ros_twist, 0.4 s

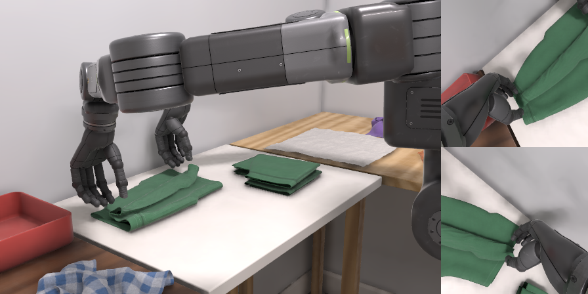R 585 -42 52, -47 6 -88, 88 -11 -47, 38, tips 15 21 124, 21 73 125, 4 74 125, -12 74 122, -27 76 109. L 557 216 53, -46 6 -89, -88 11 46, 36, tips 15 -21 125, 21 -72 125, 4 -73 126, -12 -73 122, -28 -75 109. Base. Camera -96 897 408, 50 -82 -27, -86 -52 -1

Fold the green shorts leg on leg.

right_twist: {linear: {x: 0.028, y: -0.002, z: 0.032}, angular: {x: -0.04, y: -0.27, z: 0.00}}
right_gripper: {position: 0.044}
right_thumb: {thumb_x: 0.000, thumb_y: 0.000, thumb_z: 0.000}
right_index: {index_x: 0.000, index_y: 0.000, index_z: 0.000}
right_middle: {middle_x: 0.000, middle_y: 0.000, middle_z: 0.000}
right_ring: {ring_x: 0.000, ring_y: 0.000, ring_z: 0.000}
right_little: {little_x: 0.000, little_y: 0.000, little_z: 0.000}
left_twist: {linear: {x: 0.026, y: -0.003, z: 0.032}, angular: {x: -0.04, y: -0.27, z: 0.00}}
left_gripper: {position: 0.043}
left_thumb: {thumb_x: 0.000, thumb_y: 0.000, thumb_z: 0.000}
left_index: {index_x: 0.000, index_y: -0.002, index_z: 0.000}
left_middle: {middle_x: 0.000, middle_y: -0.002, middle_z: 0.000}
left_ring: {ring_x: 0.000, ring_y: 0.000, ring_z: 0.000}
left_little: {little_x: 0.000, little_y: -0.002, little_z: 0.000}
cmd_vel: {linear: {x: 0.000, y: 0.000}, angular: {z: 0.000}}
